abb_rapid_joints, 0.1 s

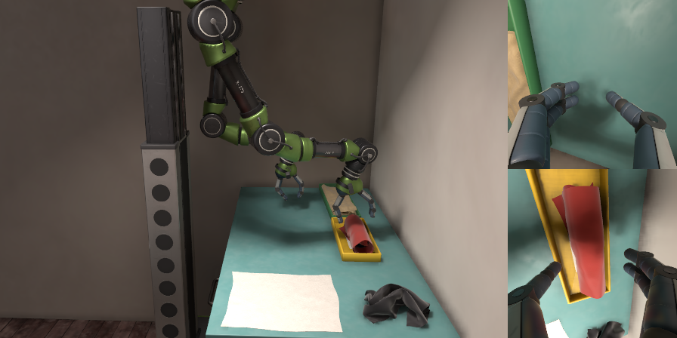R joints -16 20 65 7 -109 18, 554 -80 902, 26 0 -97, 97 -1 26, 92, tips 0 -55 146, 12 54 146, -12 54 147. L joints 0 -15 99 0 -111 0, 344 221 864, 24 0 -97, -97 0 -24, 39, tips 0 29 145, 12 -27 147, -12 -28 147. Torso joints 799. Base. Camera 266 -1498 1491, -5 96 -28, 100 5 -1
T_ROB_R: MoveAbsJ [-16.2,20.2,65.1,7.5,-109.1,17.8], vmax, fine, tool0;
T_ROB_R: g_MoveTo 91.5;
T_ROB_R: Set_thumb [0.0,-54.9,145.7];
T_ROB_R: Set_index [11.5,53.5,146.5];
T_ROB_R: Set_middle [-11.5,54.0,146.7];
T_ROB_L: MoveAbsJ [0.1,-14.9,99.5,-0.1,-110.6,-0.3], vmax, fine, tool0;
T_ROB_L: g_MoveTo 38.9;
T_ROB_L: Set_thumb [0.0,28.5,145.2];
T_ROB_L: Set_index [11.5,-27.4,146.5];
T_ROB_L: Set_middle [-11.5,-27.5,146.8];
Set_torso [798.9];
Set_base [0.0,0.0,0.0];

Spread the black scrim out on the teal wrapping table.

T_ROB_R: MoveAbsJ [-16.2,18.9,68.0,7.4,-110.0,18.0], vmax, fine, tool0;
T_ROB_R: g_MoveTo 91.7;
T_ROB_R: Set_thumb [0.0,-55.2,145.6];
T_ROB_R: Set_index [11.5,53.7,146.4];
T_ROB_R: Set_middle [-11.5,54.4,146.5];
T_ROB_L: MoveAbsJ [0.1,-14.8,99.4,-0.1,-110.6,-0.3], vmax, fine, tool0;
T_ROB_L: g_MoveTo 38.7;
T_ROB_L: Set_thumb [0.0,28.3,145.1];
T_ROB_L: Set_index [11.5,-27.7,146.3];
Set_base [0.0,-0.1,0.0];
